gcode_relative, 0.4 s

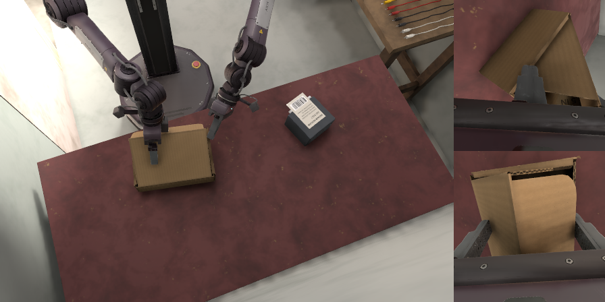R 625 -73 944, 27 -15 -95, -95 11 -29, 106. L 620 109 915, 54 -52 -66, 48 -46 75, 0. Base. Camera 1054 10 1975, -33 12 -94, 25 97 3

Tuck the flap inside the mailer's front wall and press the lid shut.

T1 G91 G1 X5.9 Y-0.3 Z-4.0 A0.4 B1.0 C-0.3 S103.0
T2 G91 G1 X0.0 Y0.0 Z0.0 A0.0 B0.0 C0.0 S0.3
